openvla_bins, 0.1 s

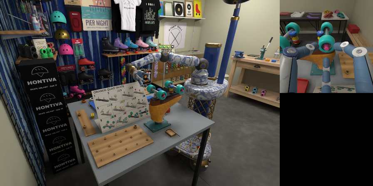R 43 -80 1069, 52 53 -67, -79 60 -14, 38, tips 0 -27 146, 23 13 146, -23 13 146. Base. Camera 1424, 0 -92 -40

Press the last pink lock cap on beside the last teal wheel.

126 113 125 128 128 128 70 128 128 128 128 128 128 128 128 128 128 128 128
